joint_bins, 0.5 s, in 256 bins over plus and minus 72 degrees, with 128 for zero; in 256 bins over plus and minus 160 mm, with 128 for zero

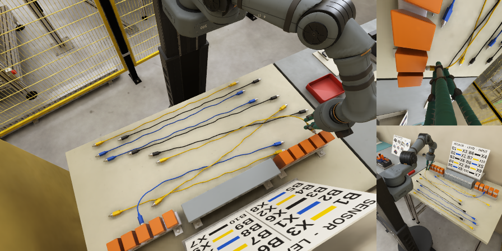R joints -2 -17 75 61 1 66 21, 590 224 936, -25 20 -95, -53 -85 -4, 19. Torso joints 937. Base. Camera 730 -346 1683, -42 17 -89, 44 90 -4

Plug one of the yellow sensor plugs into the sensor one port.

123 137 138 104 119 145 124 20 128 128 128 128
